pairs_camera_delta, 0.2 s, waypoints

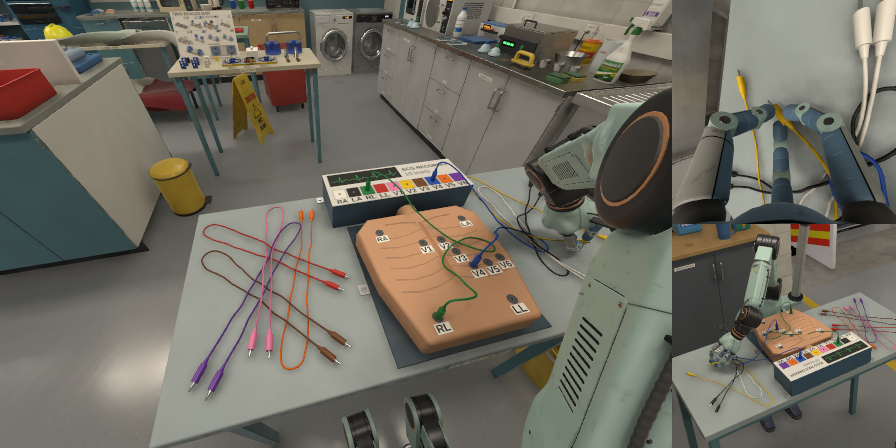R 576 38 601, 64 57 52, -76 42 49, 12, tips 0 -20 147, 11 1 146, -11 1 146. Base. Head -13 46. Camera 484, 0 -70 -72

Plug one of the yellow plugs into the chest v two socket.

position x=-1 y=-7 z=-8 rotation rx=+0.0 ry=+0.0 rz=+0.4 grip=-12 thumb thumb_x=+0 thumb_y=+0 thumb_z=+0 index index_x=-18 index_y=-2 index_z=-9 middle middle_x=+17 middle_y=-2 middle_z=-8 | base forward=+0 left=+0 turn_left=+0.0 | head pan=+0.1 tilt=+0.0
